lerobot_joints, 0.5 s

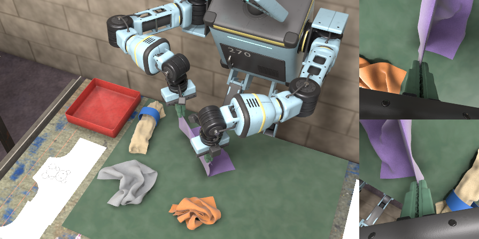R joints 125 38 -87 110 96 -89 24, 474 -132 981, 5 8 -100, 76 -65 -2, 2. L joints 123 6 -88 53 99 -95 -82, 612 35 979, -8 -7 -99, -76 64 1, 2. Torso joints 393. Base. Camera 1405 362 2158, -58 -31 -75, -44 90 -3
{"right_j1.pos": 124.9, "right_j2.pos": 37.8, "right_j3.pos": -87.4, "right_j4.pos": 110.3, "right_j5.pos": 96.3, "right_j6.pos": -89.4, "right_j7.pos": 23.6, "right_grip.pos": 2, "left_j1.pos": 123.3, "left_j2.pos": 5.5, "left_j3.pos": -88.0, "left_j4.pos": 52.8, "left_j5.pos": 98.6, "left_j6.pos": -95.4, "left_j7.pos": -82.1, "left_grip.pos": 2, "t1.pos": 392.9, "forward.pos": 0.0, "left.pos": 0.0, "turn_left.pos": 0.0}

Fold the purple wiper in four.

{"right_j1.pos": 122.7, "right_j2.pos": 38.2, "right_j3.pos": -88.8, "right_j4.pos": 107.0, "right_j5.pos": 94.1, "right_j6.pos": -88.9, "right_j7.pos": 19.6, "right_grip.pos": 0, "left_j1.pos": 121.6, "left_j2.pos": -0.3, "left_j3.pos": -89.1, "left_j4.pos": 43.1, "left_j5.pos": 96.1, "left_j6.pos": -93.7, "left_j7.pos": -86.3, "left_grip.pos": 0, "t1.pos": 393.4, "forward.pos": -0.1, "left.pos": 0.2, "turn_left.pos": 0.0}
